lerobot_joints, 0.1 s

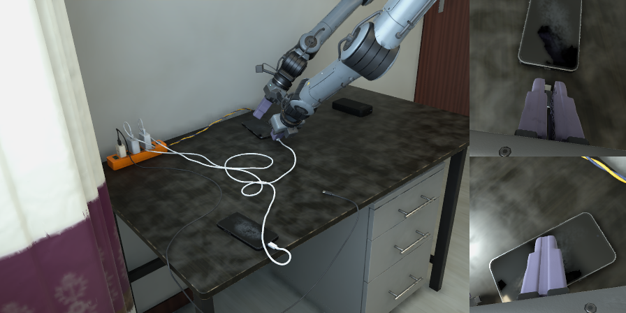R joints 26 43 -69 81 -7 -29 -112, 529 -247 808, 60 14 -79, 22 -97 0, 0. L joints 35 4 -88 53 -8 -12 -135, 459 -143 777, 36 -61 -71, -86 -51 0, 10. Torso joints 572. Base. Camera 372 1197 1380, 15 -88 -45, -99 -14 -7
{"right_j1.pos": 26.3, "right_j2.pos": 43.0, "right_j3.pos": -68.6, "right_j4.pos": 80.8, "right_j5.pos": -6.7, "right_j6.pos": -29.0, "right_j7.pos": -111.9, "right_grip.pos": 0, "left_j1.pos": 35.3, "left_j2.pos": 3.8, "left_j3.pos": -88.2, "left_j4.pos": 53.3, "left_j5.pos": -8.0, "left_j6.pos": -11.9, "left_j7.pos": -134.5, "left_grip.pos": 10, "t1.pos": 571.9, "forward.pos": 0.0, "left.pos": 0.0, "turn_left.pos": 0.0}

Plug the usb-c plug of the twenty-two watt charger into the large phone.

{"right_j1.pos": 26.3, "right_j2.pos": 43.1, "right_j3.pos": -68.6, "right_j4.pos": 80.8, "right_j5.pos": -6.8, "right_j6.pos": -29.0, "right_j7.pos": -111.7, "right_grip.pos": 0, "left_j1.pos": 35.2, "left_j2.pos": 3.5, "left_j3.pos": -88.3, "left_j4.pos": 52.6, "left_j5.pos": -7.9, "left_j6.pos": -11.7, "left_j7.pos": -134.6, "left_grip.pos": 0, "t1.pos": 571.9, "forward.pos": 0.0, "left.pos": 0.0, "turn_left.pos": 0.0}
